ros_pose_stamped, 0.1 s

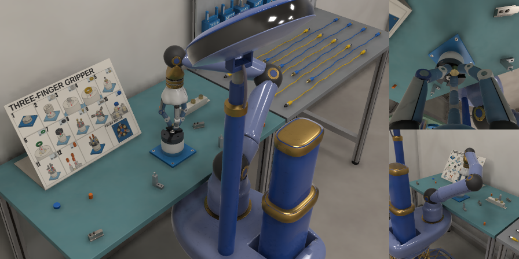R 341 -30 109, -6 9 -99, -90 -44 1, 16, tips 0 -15 147, 14 8 147, -14 8 147. Base. Camera -679 967 1170, 54 -58 -61, -73 -68 1
pose: {position: {x: 0.3407, y: -0.0297, z: 0.1092}, orientation: {x: -0.847, y: 0.529, z: 0.049, w: 0.024}}
gripper: {position: 0.0156}
thumb: {thumb_x: 0.0000, thumb_y: -0.0146, thumb_z: 0.1472}
index: {index_x: 0.0139, index_y: 0.0084, index_z: 0.1469}
middle: {middle_x: -0.0143, middle_y: 0.0082, middle_z: 0.1471}
base: {forward: 0.0000, left: 0.0000, turn_left: 0.000}

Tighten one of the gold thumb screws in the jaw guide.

pose: {position: {x: 0.3407, y: -0.0297, z: 0.1080}, orientation: {x: -0.729, y: 0.682, z: 0.054, w: 0.013}}
gripper: {position: 0.0005}
thumb: {thumb_x: 0.0000, thumb_y: -0.0110, thumb_z: 0.1442}
index: {index_x: 0.0077, index_y: 0.0043, index_z: 0.1439}
middle: {middle_x: -0.0062, middle_y: 0.0037, middle_z: 0.1435}
base: {forward: 0.0001, left: 0.0000, turn_left: 0.000}
